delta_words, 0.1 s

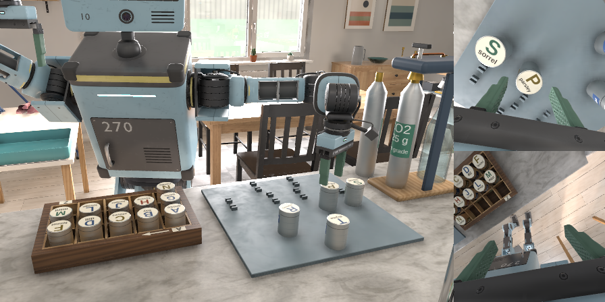R -495 115 896, 0 100 0, -100 0 3, 110. L 279 402 892, 0 100 0, -69 0 -73, 68. Base. Camera 505, 0 35 94, 100 -1 0

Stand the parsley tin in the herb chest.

R right 0 L left 1 down 12 B500500500
